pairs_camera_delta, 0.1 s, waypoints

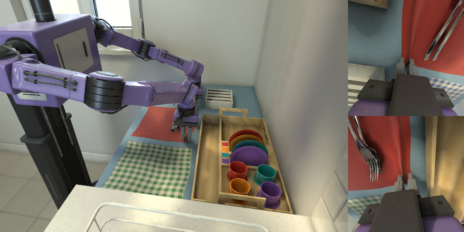R 52 90 920, 3 85 53, 98 7 -17, 14. L 98 -36 1115, 3 84 54, -98 -8 17, 14. Base. Camera 1405, -2 -84 -54

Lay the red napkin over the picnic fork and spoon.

R: position x=-2 y=+2 z=+1 rotation rx=+0.4 ry=-0.3 rz=+0.6 | L: position x=-2 y=+2 z=+2 rotation rx=-0.8 ry=-0.4 rz=+0.3 | base forward=+0 left=+0 turn_left=+0.0
